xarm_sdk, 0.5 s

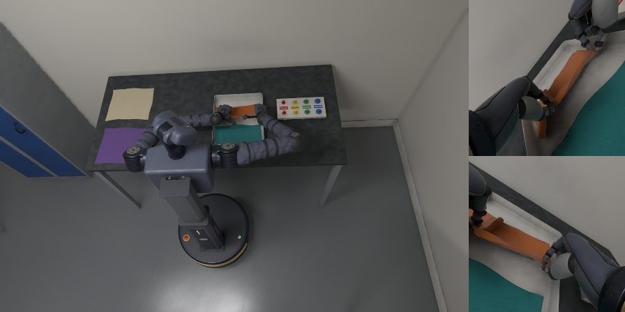R 540 -350 47, 23 16 -96, 97 -1 23, 0, tips 15 41 123, 17 54 123, 6 45 63, -11 43 56, -22 42 51. L 541 -176 47, 25 1 -97, -90 37 -23, 0, tips 16 -38 125, 16 -53 126, 6 -45 63, -10 -43 56, -22 -42 51. Base. Camera -626 -380 1734, 46 9 -88, 1 -100 -9
right.set_servo_cartesian([540.3, -350.4, 46.9, 166.5, -8.9, 91.5])
right.set_gripper_position(0)
right.move_thumb(15.1, 40.9, 122.6)
right.move_index(16.7, 54.5, 123.4)
right.move_middle(6.4, 45.1, 62.7)
right.move_ring(-10.5, 43.1, 56.1)
right.move_little(-22.0, 41.8, 51.1)
left.set_servo_cartesian([541.2, -176.3, 46.9, -166.9, 5.8, -111.0])
left.set_gripper_position(0)
left.move_thumb(15.8, -37.9, 125.5)
left.move_index(16.4, -53.0, 126.0)
left.move_middle(6.4, -44.9, 62.8)
left.move_ring(-10.2, -43.0, 56.1)
left.move_little(-21.9, -41.8, 51.1)
base.move(0.0, 0.0, 0.0)

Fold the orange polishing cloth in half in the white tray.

right.set_servo_cartesian([540.1, -350.4, 29.8, 166.6, -8.9, 91.5])
right.move_thumb(17.1, 56.9, 115.6)
right.move_index(18.9, 39.3, 116.5)
right.move_middle(6.4, 44.8, 63.2)
right.move_ring(-10.8, 43.4, 56.0)
right.move_little(-21.4, 41.5, 51.4)
left.set_servo_cartesian([540.4, -177.0, 30.3, -167.2, 5.9, -109.8])
left.move_thumb(16.3, -57.6, 118.5)
left.move_index(18.9, -35.8, 119.6)
left.move_middle(6.4, -45.0, 62.7)
left.move_ring(-10.7, -42.6, 55.6)
left.move_little(-21.5, -41.8, 51.0)
